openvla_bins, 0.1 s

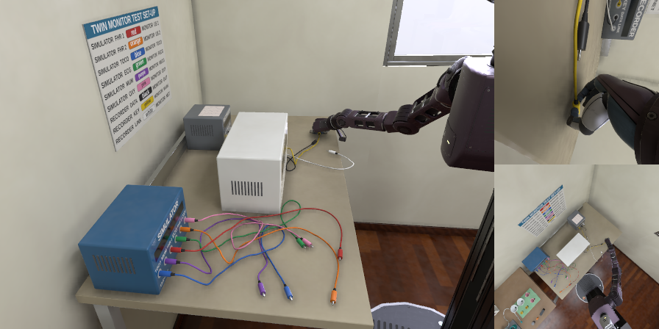R 333 -147 1573, 13 19 97, -99 -3 14, 3, tips 14 27 90, 15 49 91, 6 37 60, -8 34 54, -18 33 48. Base. Camera 666, -4 -87 -49

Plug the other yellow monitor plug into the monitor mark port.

128 126 128 128 128 128 0 128 130 128 128 126 128 128 128 127 128 128 128 128 129 127 128 128 128
